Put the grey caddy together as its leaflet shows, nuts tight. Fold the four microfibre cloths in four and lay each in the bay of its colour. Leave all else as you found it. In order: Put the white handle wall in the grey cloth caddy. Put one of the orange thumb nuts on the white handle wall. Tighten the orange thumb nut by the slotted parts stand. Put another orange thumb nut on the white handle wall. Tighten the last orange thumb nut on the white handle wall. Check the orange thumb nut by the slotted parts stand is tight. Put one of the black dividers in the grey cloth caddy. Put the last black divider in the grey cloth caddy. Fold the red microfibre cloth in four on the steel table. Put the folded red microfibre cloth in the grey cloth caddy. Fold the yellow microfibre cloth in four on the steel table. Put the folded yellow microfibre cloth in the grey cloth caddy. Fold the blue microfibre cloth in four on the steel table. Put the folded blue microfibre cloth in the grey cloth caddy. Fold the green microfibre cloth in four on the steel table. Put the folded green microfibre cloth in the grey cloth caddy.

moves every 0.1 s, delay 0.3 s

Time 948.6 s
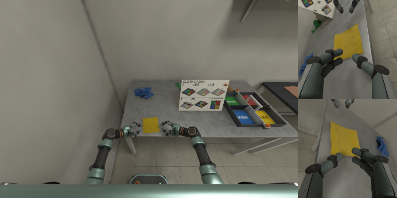C549 R528684336429554545500436577020t500481645i512518647m488518647e568633232 L480684332570555545499564423020t500519645i512482646m488482646e439633229 E500549

R485503520492501498500 L511504525492502496500
R484503521491501498500 L512503526491502496500
R483503520491500498500 L512503526491502497500
R484503520491501499500 L512504525491502497500
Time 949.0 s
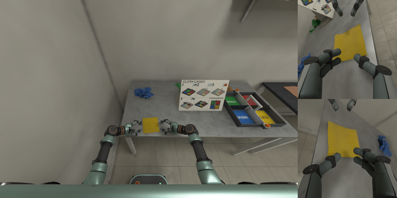C549 R525686341430558542500442581030t500476646i512523647m488523647e564633241 L483686339573555540500559419030t500524646i512477646m488477646e441633240 E500549

R484503520491501499500 L512504526491502497500
R485503520491501498500 L512504525491502497500
R485504520492501498500 L512504525492502497500
R489511513494500499500 L509510519494501497500
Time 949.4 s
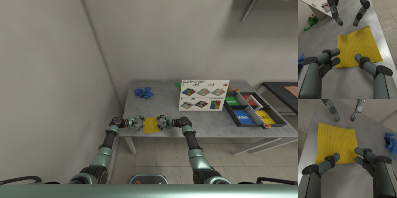C549 R518688349432564535500452588032t500475646i512524647m488524647e558630253 L488688349577556531500548412032t500525646i512476646m488476647e443629258 E500549

R494516506 L505516512496501498500
R498517501499500500500 L502518503
R500514499 L500514499
R501508498 L500509497
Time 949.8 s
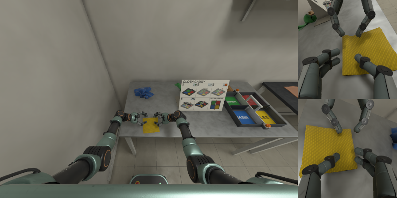C549 R513692356433568528500462592032t500475646i512524647m488524647e555627264 L493692358580555523500538408032t500525646i512476646m488476647e444620276 E500549

hold
hold
R501501499500500499500
Rt500498501
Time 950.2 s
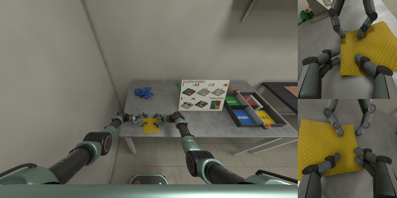C549 R512696356433568528500462592030t500476645i512524647m488524647e555626266 L493697359581555522500538407031t500524645i512476646m488476647e443614284 E500549

Rt500497501
Lt500502500
R501501498 L500499498500500501500
R503502495t500496501 L501500497t500502501
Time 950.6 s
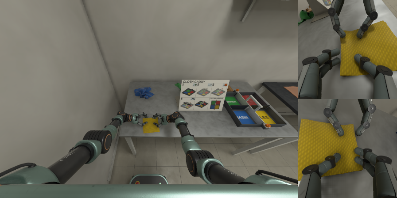C549 R512696356433569528500462593030t500476645i512524647m488524647e555626266 L493697359580555522500538407031t500524645i512476646m488476647e443614285 E500549

R505502492499500500500 L504500495500499501500
R508502489 L507499494
R509502488t500495501 L509500493t500503501
R509502487 L509500494
R508502488t500494501 L509500494
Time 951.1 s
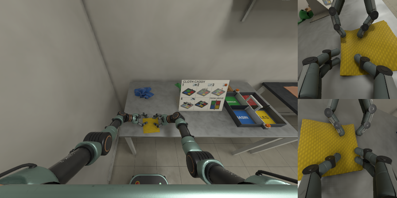C549 R513696355433569528500463593030t500477645i512524647m488524647e556627264 L494697358580556523500537407030t500524645i512476646m488476647e445617280 E500549

R508502488 L509500494
R508502488t500493502 L509500494t500504500
R508502487 L509500493
R508502487 L509500493
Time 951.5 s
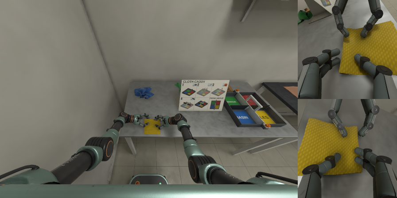C549 R516696351433569528500463593030t500477645i512524647m488524647e557628260 L498697357580556523500537407031t500524646i512476646m488476647e446619277 E500549

R508502487500500499500 L510500493t500503501
R507502487 L510500494
R507502487t500493501 L510500494
R506503489 L508500494t500502501
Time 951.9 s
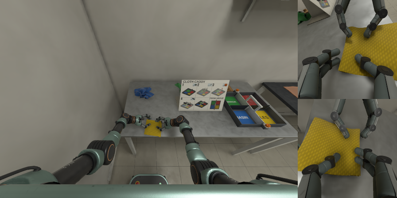C549 R519696347433569528501463593031t500476645i512524647m488524647e559630255 L501697355580556523500537407032t500526645i512476646m488476647e448621275 E500549

R505503490 L507500494
R504502493 L505500496t500502501
Rt500493502
hold
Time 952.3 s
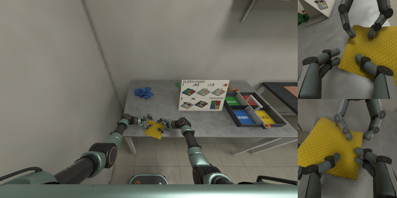C549 R521696344433569528501463593031t500475645i512524647m488524647e560631251 L504697353580556523500537407032t500526645i512476646m488476647e450622272 E500549

R501503497
Lt500501500
R502496496t500488501i500505500m500505500
R505485495t500487501
R507481490504500499500t500488501
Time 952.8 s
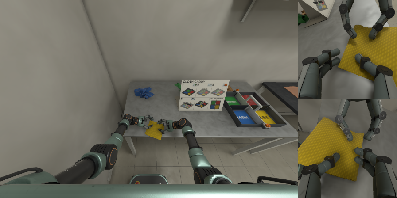C549 R522696343433569528500463593032t500475645i512524647m488524647e561631251 L505697353580556523500537407032t500526646i512476646m488476647e451622272 E500549

R508487482510501499500t500499500
R509496474514501499500t500506499
R509499471517501499500t500507499
R509500471517501498500t500505499
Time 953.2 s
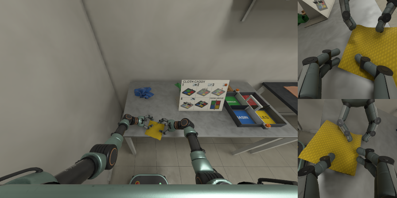C549 R524691339434568532500458591049t500462647i512528647m488528647e562632242 L505697352580556523500537407032t500525645i512476646m488476647e450622271 E500549

R509500472517501498500
R509500473517501498500
R509501472517501499500t500501500
R506503473517502499500
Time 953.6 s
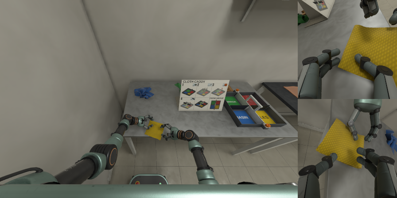C549 R528691328436560548500438578042t500469646i512529647m488529647e565632224 L505697353580556523500537407032t500525645i512476646m488476647e450622272 E500549

R503506474517502498500
R499511476516503498500 Lt500502501
R495516478516503498500
R493519479516504498500
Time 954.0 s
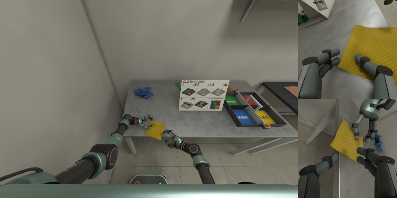C549 R531692318439549562500421561042t500470646i512529647m488529647e567629209 L505697353580556523500537407032t500525645i512476646m488476647e450622272 E500549

R492520479517504497500
R493518482515504497500
R495514485512503498500
R497508491508502499500
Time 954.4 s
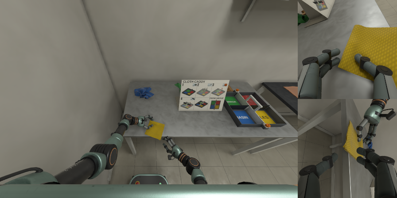C549 R529699310444535575500409543041t500470646i512529647m488529647e562628205 L505697353580556523500537407032t500525646i512476646m488476647e450622272 E500549

R498503495505501499500
R499500499
hold
hold
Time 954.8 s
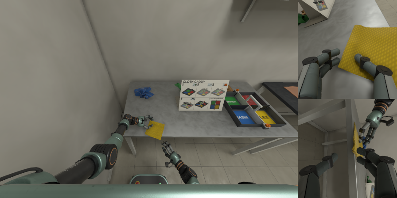C549 R528703305447526581500405531041t500470646i512529647m488529647e559628206 L505697353580556523500537407032t500525646i512476646m488476647e450622272 E500549

hold
R498499508
R495499516
R493498522499500500500 Lt500503500
R494498522
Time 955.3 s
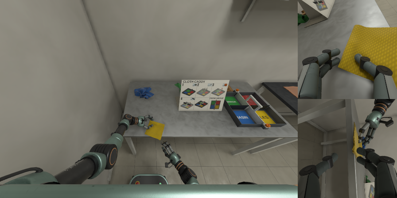C549 R528703306447526581499405530041t500470646i512529647m488529647e559629206 L505697353580556523500537407032t500525646i512476646m488476647e450622272 E500549

R494498521
R493498521
R489498519
R487497516
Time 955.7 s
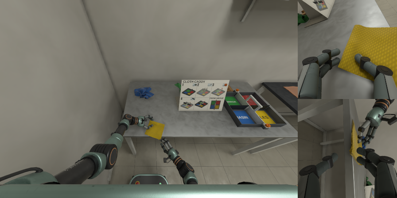C549 R525703314447527580500405531041t500470646i512529647m488529647e557630213 L505697353580556523500537407032t500525645i512476646m488476647e451622272 E500549

R490495509500501500500
R497493502 Lt500502501
R500491498
R500491499
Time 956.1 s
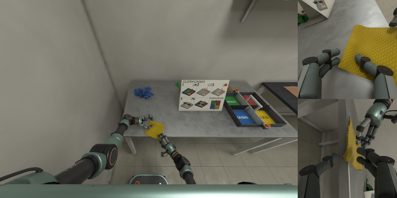C549 R521702322447527580500405531041t500470646i512529647m488529647e554631217 L505697353580556523500537407032t500525645i512476646m488476647e450622272 E500549

hold
R500498499
hold
hold
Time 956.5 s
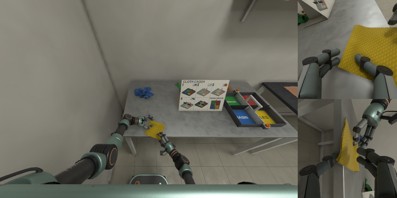C549 R521699322448527581500405531041t500470646i512529647m488529647e553631215 L505697353580556523500537407032t500525645i512476646m488476647e450622272 E500549

Rt500502500i500498500m500498500
R500500500t500507499i500494499m500494499
Rt500503499i500498499m500498499
Rt500508498i500493499m500493499
Rt500498501i500501501m500501501
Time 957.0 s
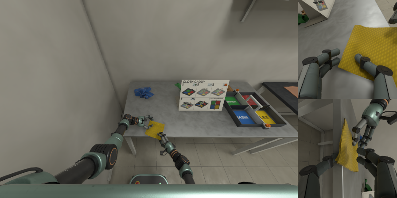C549 R521699322448527581500405531038t500472645i512527647m488527647e554631215 L505697353580556523500537407032t500525646i512476646m488476647e450622272 E500549

Rt500500501i500500501m500500501
R500500499t500505499i500496499m500496499
Rt500501500i500499500m500499500
R500501499t500505499i500495499m500495499
Rt500499501i500499501m500499501
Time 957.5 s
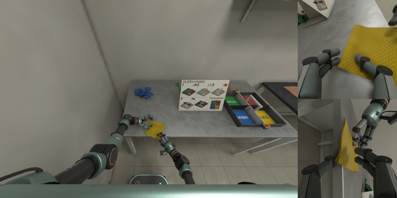C549 R521699322448527581500405531033t500475645i512524647m488525647e554631215 L505697353580556523500537407032t500525646i512476646m488476647e451622272 E500549

Rt500504499i500496499m500496499
Rt500510497i500492498m500492498
Rt500511497
R500500500t500513495i500491497m500491497
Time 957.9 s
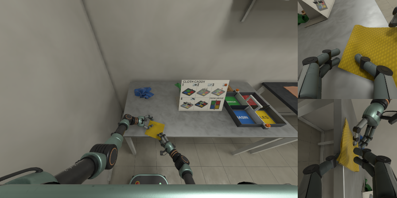C549 R521700322448527581500405531025t500479645i512521646m488521646e554631215 L505697353580556523500537407032t500525646i512476646m488476647e451622272 E500549

Rt500508498i500494499m500494499
R499500501t500508497i500494498m500494498
Rt500507498i500495499m500494499
Rt500507498i500494499
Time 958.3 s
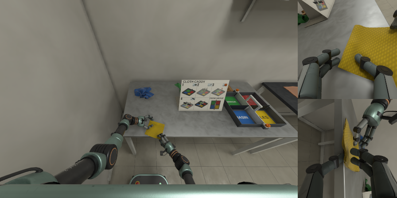C549 R521700322448527581500405531008t500488642i512513644m488513644e554631215 L505697353580556523500537407032t500525646i512476646m488476647e451622272 E500549

R499499501t500507498m500494499 Lt500502500
Rm500493498
R499500502t500508497i500494498
Rt500507498i500495498m500494498
Rt500504499i500496499m500495499
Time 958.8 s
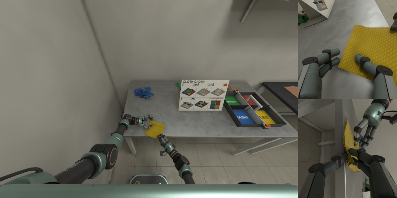C549 R521700322448527581500405531001t500492642i512509644m488510645e554631216 L505697353580556523500537407032t500525645i512476646m488476647e450622273 E500549

Rt500503500i500497500m500496499 Lt500502501
Rt500507497i500493498m500492497
Rt500513494i500488495m500487495
Rt500514494
Rt500514493i500488495m500487495
hold
Rt500514493m500486494
hold
L498496499
L493487498
L487478494
L481473490500501499500t500499500
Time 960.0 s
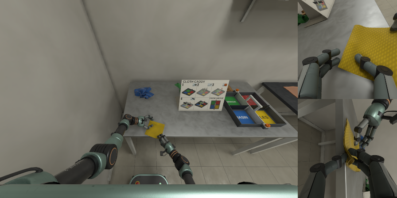C549 R521700322448527581500405532000t500492643i512509645m488510645e554631216 L505697353580556523500537407032t500525646i512476646m488476647e450622272 E500549

L476473486499501499500
L472474484
L472476482499501499500
L472477482499501498500
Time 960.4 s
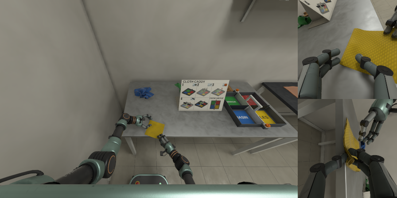C549 R521700322447527581500405531000t500492643i512509645m488511645e554631216 L499688350580556522500537407033t500526646i512476646m488476647e447628262 E500549

L472477482498501498500
L472477483498501498500
L475479484
L479483487
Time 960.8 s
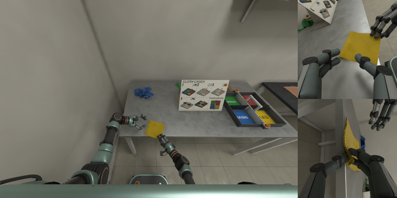C549 R521700322447527581500405531000t500492643i512509645m488511645e554631216 L488679343581555521500536407032t500526646i512476646m488476647e440631252 E500549

L487490491499501499500
L494495497
L499499499500500499500
hold
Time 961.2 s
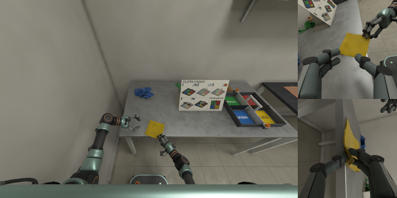C549 R521700322448527581500405531000t500492643i512509645m488510645e554631216 L479671337581555520500534406032t500526646i512476646m488476647e433632247 E500549

hold
R499491506497499500500
R498483509493499501500
R498475513490500501500t500515493
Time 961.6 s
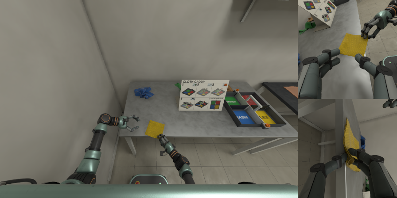C549 R521700322448527581500405532000t500492643i512509645m488510645e554631216 L478670336582554519500534406032t500526646i512476646m488476647e431632246 E500549

R499474511488500500500t500512494i500489495m500489495 L500499500
R501472511488500499500t500506498i500494498m500494498
R503473511487501499500t500504499i500496499m500495499
R505472513487502499500
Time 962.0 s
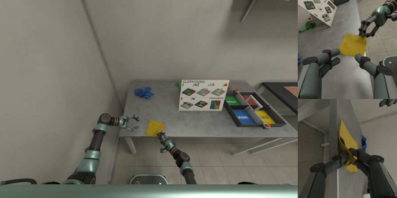C549 R520694325447535577500409541000t500493643i512509645m488509645e553630212 L478670336582554519500534406032t500526646i512476646m488476647e431632245 E500549

R506474514487502499500t500505498i500495498
R506474515486502499500t500506498i500494498m500494498
R506474514486502499500
R506474513486503498500
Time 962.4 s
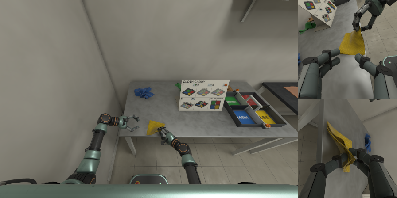C549 R522683330448549570499418557001t500492644i512510646m488510646e552630214 L478670336582554519500534406032t500526646i512476646m488476647e431632246 E500549

R505474513486503498500
R509476513487503497500
R514478512488502496500m500493497
R518479511488503494500
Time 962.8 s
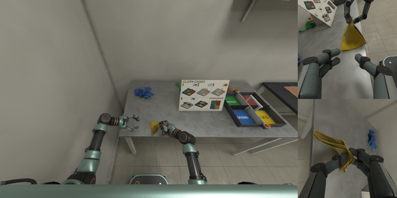C549 R524673336452563561500431572001t500492644i512509646m488510646e550632222 L478670336582554519500534406032t500526646i512476646m488476647e431632245 E500549

R518479511488503494500t500507497
R518479511488503493500
R518479511489503493500
R518479512489503493500i500494498
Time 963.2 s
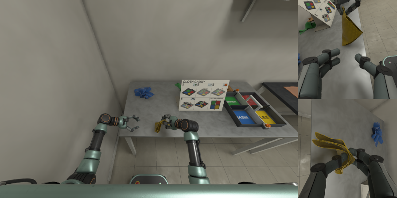C549 R530665341459576550499444583001t500492644i512509646m488510646e553633234 L478670336582554519500534406032t500526646i512476646m488476647e431632245 E500549

R518480512488503494500
R519480511488503494500
R519480511488503493500
R516482509490503494500
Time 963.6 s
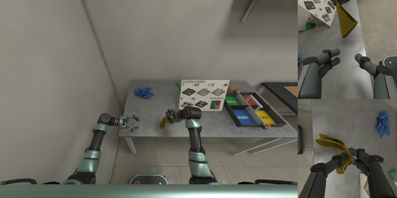C549 R537657345468586539498458591001t500492644i512509646m488509646e556631249 L478670336582554519500534406032t500526646i512476646m488476647e431632245 E500549

R512485507492503495500
R507491503m500494498
hold
hold
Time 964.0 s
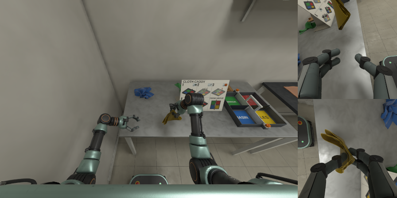C549 R545650349477594526499473596001t500491644i512509646m488509646e558627262 L478670336582554519500534406032t500526646i512476646m488476647e431632245 E500549

R500499499500500500500
hold
hold
hold
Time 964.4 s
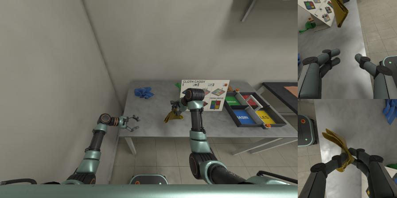C549 R546648350479595524500476597001t500491644i512509646m488509646e558627264 L478670336582554519500534406032t500526646i512476646m488476647e431632245 E500549

hold
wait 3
R500495499e500495501 L500495499e500496502
R500487499e500488501 L500487499e500488502
R500481499e500481501 L500481499e500481502
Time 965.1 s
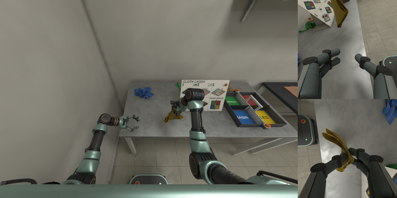C549 R546648350479595524500476597001t500491644i512509646m488509646e558627264 L478670336582554519500534406032t500526646i512476646m488476647e431632245 E500549

R500481498e500481501 L500481499e501481502
R500487498e500486501 L500486499e501486502
hold
hold
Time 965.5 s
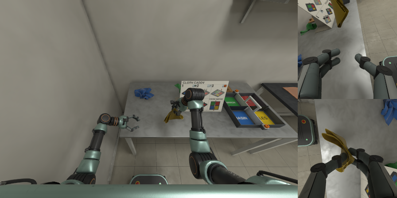C549 R546648350479595524500476597001t500491644i512509646m488509646e558626264 L478670336582554519500534406032t500526646i512476646m488476647e431631245 E500549

hold
hold
L500499498
hold
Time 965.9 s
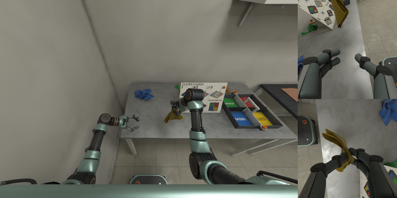C549 R546649350479595524500476597001t500491644i512509646m488509646e558627264 L478670336582554519500534406032t500526646i512476646m488476647e431632245 E500549

R502498499500497499500 L499498498501501501500
R505497499501494497500 L496497497502503503500
R509496500501490495500 L493496496502505506500
R511496500501487494500 L492496494503506507500
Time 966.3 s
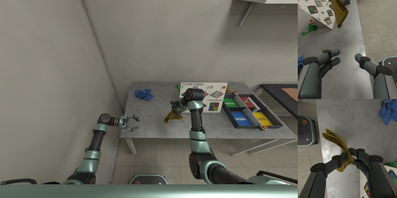C549 R546648350479595524500476597001t500491644i512509646m488509646e558627264 L478670336582554519499534406032t500526646i512476646m488476647e431632245 E500549

R511496500501485493500 L491495493504507507500
R511496499501485493500 L491496493504507508500
R511496499501485493500 L491495494504507508500
R512496500502484493500 L491495494504507508500
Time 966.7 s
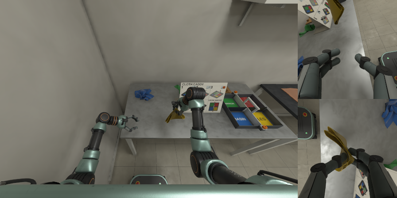C549 R549647350482596522483475595001t500491644i512509646m488509646e560626266 L475669334579560516490537408032t500526646i512476646m488476647e430631245 E500549

R511496500502485493500 L491495493504507507500
R512496500501485493500 L491495493504507507500
R512496499501485493500 L491495493504507508500
R511496499501485493500 L491495493504507508500
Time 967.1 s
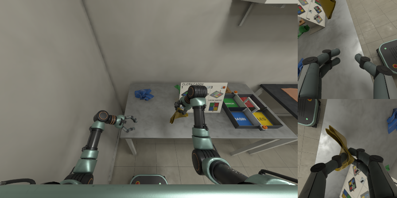C549 R554646351487597521460476588001t500491644i512509646m488509646e562625267 L471668332573567512477541412032t500526646i512476646m488476647e429631245 E500549

R511495499501485493500 L491495493503507508500
R511495500501485493500 L491496494503507508500
R512496500502485493500 L491495494504507507500
R512496500502485493500 L491495494504507507500
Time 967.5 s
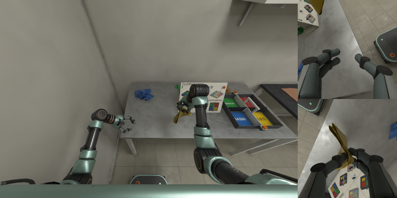C549 R558645351492598520442479579001t500491644i512509646m488509646e564625268 L468666329567574509465542416032t500526646i512476646m488476647e428631244 E500549

R511496499501485494500 L491496493504507508500
R511496499501484493500 L491495493504507508500
R511496499502484493500 L491495493504507508500
R512496499502485493500 L491495493504507508500
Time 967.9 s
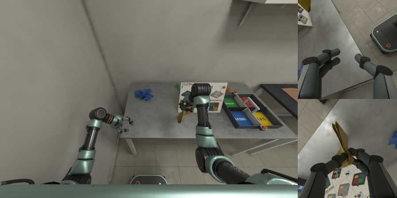C549 R564644351498598521423485562001t500491644i512509646m488509646e567624269 L463665327559581507451542423032t500526646i512476646m488476647e427631244 E500549

R512496500501485493500 L491496493504507508500
R511496500500485493500 L491496493503507507500
R511497501499485494500 L491495493503507507500
R510498502498485495500 L491495493504507508500
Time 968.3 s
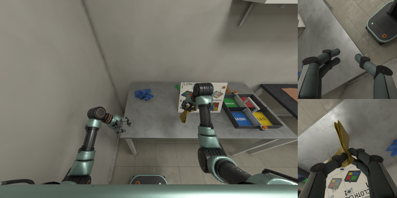C549 R569642351502597523410492543001t500491644i512509646m488509646e569624268 L459663324550586506439540431032t500526646i512476646m488476647e427631243 E500549

R510498503497484495500 L491496493504507508500
R510498503496484495500 L491496493504507508500
R510498503496485494500 L491495493504507508500
R510498503496485494500 L491495493504507508500
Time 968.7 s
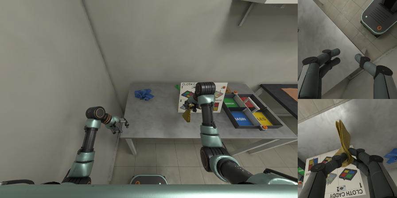C549 R573642352505597522403500523001t500491644i512509646m488509646e572623270 L455662322541591506429536440032t500526646i512476646m488476647e428632242 E500549

R510498503496485495500 L490496492504507508500
R510498503497485495500 L490496493504507508500
R510498502497484494500 L491495493504507508500
R509498503496485494500 L492495493504507507500
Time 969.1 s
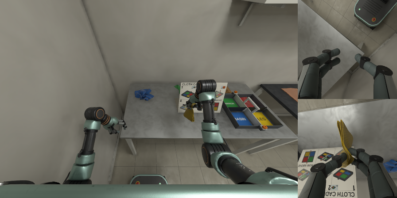C549 R577641354509598517400509501001t500491644i512509646m488509646e573620274 L451661319531595508420531449032t500526646i512476646m488476647e429632239 E500549

R510498503496484495500 L491496492504507507500
R509499503496485495500 L490496493504507508500
R510498503497485495500 L490496493503507508500
R509498503497485495500 L491496493503507508500
